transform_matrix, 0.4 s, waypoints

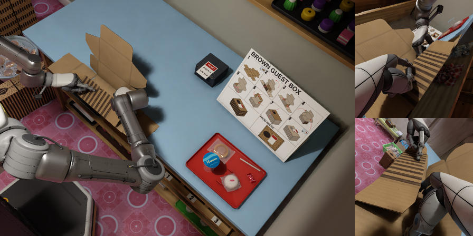R 573 -81 814, 18 2 -98, 4 100 3, 71, tips 9 -11 132, 16 107 136, 6 47 80, -11 43 71. L 481 103 820, 39 -32 -86, -68 54 -50, 0, tips 27 -85 102, 30 -115 133, 5 -44 70, -10 -41 64. Base. Camera 14 -765 2213, 42 29 -86, 67 -73 8
right matrix: -0.983 0.045 0.176 0.573 0.049 0.999 0.019 -0.081 -0.175 0.027 -0.984 0.814; gripper: 0.071; thumb: 0.009 -0.011 0.132; index: 0.016 0.107 0.136; middle: 0.006 0.047 0.080; ring: -0.011 0.043 0.071
left matrix: -0.625 -0.678 0.387 0.481 -0.781 0.537 -0.319 0.103 0.009 -0.502 -0.865 0.820; gripper: 0.000; thumb: 0.027 -0.085 0.102; index: 0.030 -0.115 0.133; middle: 0.005 -0.044 0.070; ring: -0.010 -0.041 0.064
base: 0.000 0.000 0.000

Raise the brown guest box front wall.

right matrix: -0.984 0.056 0.168 0.572 0.058 0.998 0.011 -0.083 -0.167 0.020 -0.986 0.809; gripper: 0.057; thumb: 0.010 -0.006 0.134; index: 0.017 0.101 0.137; middle: 0.007 0.047 0.081; ring: -0.010 0.043 0.072
left matrix: -0.621 -0.686 0.379 0.449 -0.784 0.537 -0.312 0.100 0.010 -0.491 -0.871 0.840; thumb: 0.028 -0.086 0.101; index: 0.029 -0.110 0.134; middle: 0.006 -0.043 0.070
base: 0.000 0.000 0.001
